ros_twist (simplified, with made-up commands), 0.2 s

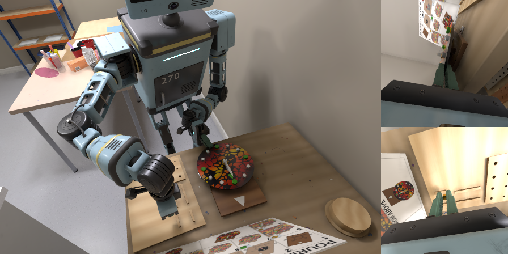R 584 -322 72, 0 0 -100, -98 19 -1, 11. L 414 -47 34, 100 -8 0, 0 -1 -100, 6. Base. Camera 873 -361 685, -65 33 -69, 51 85 -8

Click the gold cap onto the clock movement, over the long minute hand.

right_twist: {linear: {x: -0.031, y: 0.156, z: 0.110}, angular: {x: 0.02, y: 0.03, z: 0.86}}
right_gripper: {position: 0.000}
left_twist: {linear: {x: 0.000, y: 0.000, z: 0.000}, angular: {x: 0.00, y: 0.00, z: 0.00}}
left_gripper: {position: 0.000}
cmd_vel: {linear: {x: 0.000, y: 0.000}, angular: {z: 0.00}}
